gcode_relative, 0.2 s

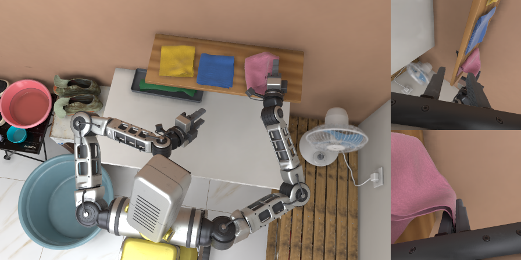R 665 -331 1199, 100 1 -5, 4 19 98, 3. L 432 -92 1165, 76 -49 -42, 47 -3 88, 39. Base. Camera -19 -168 2320, 32 7 -94, 16 -99 -2

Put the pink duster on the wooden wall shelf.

T1 G91 G1 X3.1 Y-2.6 Z-3.3 A1.1 B2.1 C-1.7 S4.4
